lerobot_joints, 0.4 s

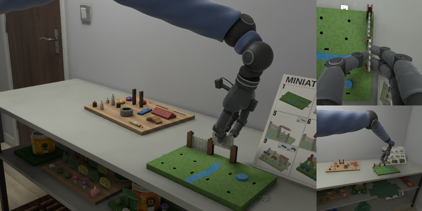R joints -19 108 -40 45 -52 72 75, 325 -1133 95, 15 31 -94, 96 -27 7, 0, tips 0 -11 176, 15 10 178, -15 11 178. Torso joints 609. Base. Camera -589 -1388 475, 85 44 -30, 47 -88 2
{"j1.pos": -19.4, "j2.pos": 107.8, "j3.pos": -40.4, "j4.pos": 45.1, "j5.pos": -51.7, "j6.pos": 72.2, "j7.pos": 75.5, "grip.pos": 0, "thumb_x.pos": 0.0, "thumb_y.pos": -11.4, "thumb_z.pos": 176.4, "index_x.pos": 15.2, "index_y.pos": 10.2, "index_z.pos": 177.8, "middle_x.pos": -15.2, "middle_y.pos": 10.6, "middle_z.pos": 177.6, "t1.pos": 608.8, "forward.pos": 0.0, "left.pos": 0.0, "turn_left.pos": 0.0}

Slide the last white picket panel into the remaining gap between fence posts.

{"j1.pos": -20.6, "j2.pos": 106.3, "j3.pos": -38.9, "j4.pos": 44.7, "j5.pos": -50.9, "j6.pos": 71.0, "j7.pos": 76.4, "grip.pos": 0, "thumb_x.pos": 0.0, "thumb_y.pos": -0.6, "thumb_z.pos": 171.8, "index_x.pos": 15.2, "index_y.pos": 0.7, "index_z.pos": 174.0, "middle_x.pos": -15.2, "middle_y.pos": 2.8, "middle_z.pos": 174.2, "t1.pos": 608.8, "forward.pos": 0.0, "left.pos": 0.0, "turn_left.pos": 0.0}
